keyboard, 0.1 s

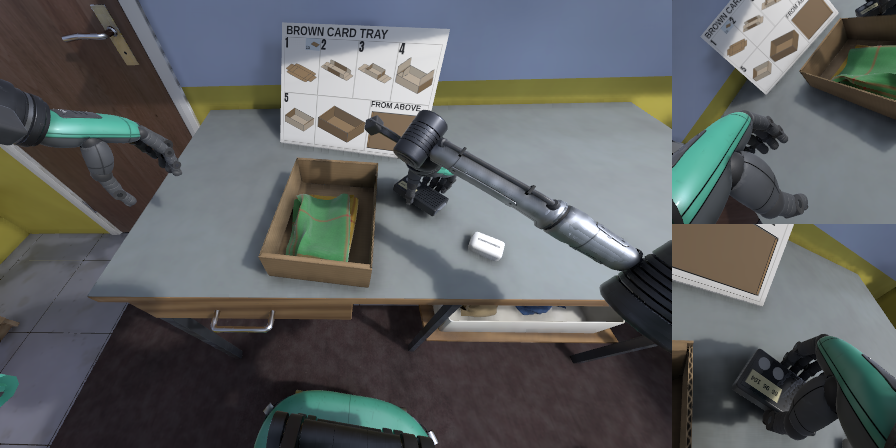R 180 407 411, -1 100 1, 71 0 70, 50, tips 16 14 125, 21 80 125, 4 80 125, -12 80 122, -27 79 109. L -311 267 304, 0 100 0, -50 0 -87, 67, tips 15 -6 125, 21 -88 126, 4 -88 125, -13 -88 121, -27 -90 109. Base. Head 8 40. Camera 1221, -2 79 62, 100 3 0

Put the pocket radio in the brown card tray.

R> a1 r8 s1 x14
